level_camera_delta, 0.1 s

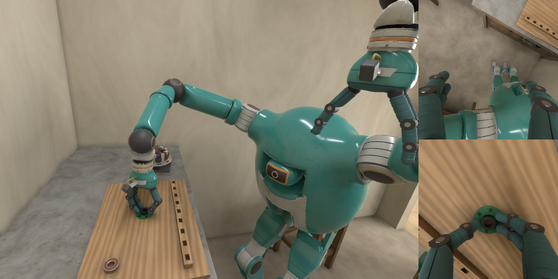R -174 456 554, 1 100 0, -95 1 31, 26, tips 0 -22 145, 12 20 146, -12 21 146. L 279 106 353, 0 100 0, -60 0 80, 126, tips 0 75 145, 12 -74 147, -12 -74 147. Base. Camera 1286, 3 34 94, 100 -8 0

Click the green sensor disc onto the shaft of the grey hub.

R500502501500500500492t500504500i500495500m500495500 L500500500 B500500500
